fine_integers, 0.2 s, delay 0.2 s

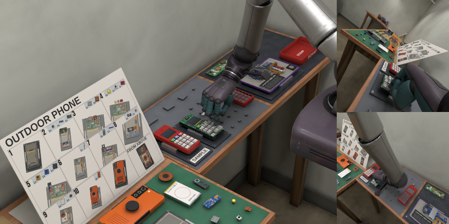R 443 42 47, 1 28 -96, 5 96 28, 0, tips 21 44 80, 17 46 124, 6 43 75, -10 40 66, -22 39 60. Base. Camera -335 1189 1071, 52 -62 -58, -78 -63 -2
44318,4175,4692,742,31051,4443,0,2135,4391,8038,1743,4637,12403,574,4330,7451,-1039,4049,6601,-2249,3869,5982,0,0,0

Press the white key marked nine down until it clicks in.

44197,4145,3736,732,31100,4101,0,2141,4380,8097,1642,5146,12501,572,4329,7441,-1036,4047,6668,-2258,3889,5991,5,6,2
